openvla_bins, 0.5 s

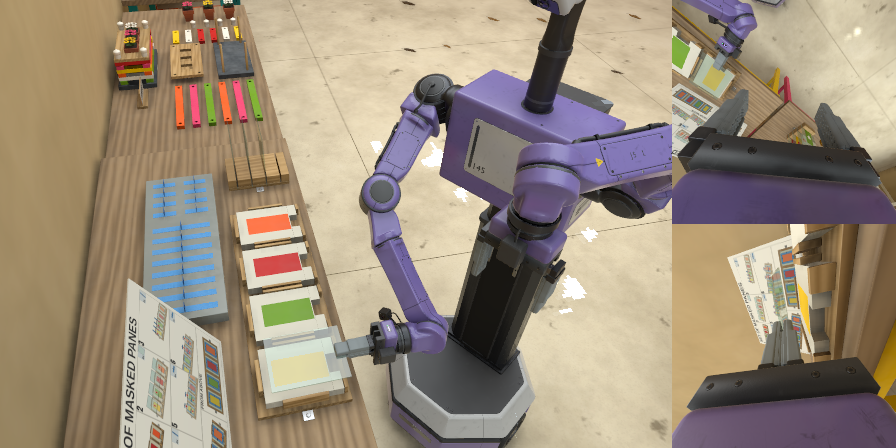R 9 278 1196, -97 15 -18, -1 74 68, 2. L 266 92 839, -2 73 68, 72 49 -50, 94. Base. Camera 1054, 2 -73 -68

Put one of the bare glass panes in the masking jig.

123 132 132 133 129 126 0 128 128 128 128 128 128 255 128 128 128
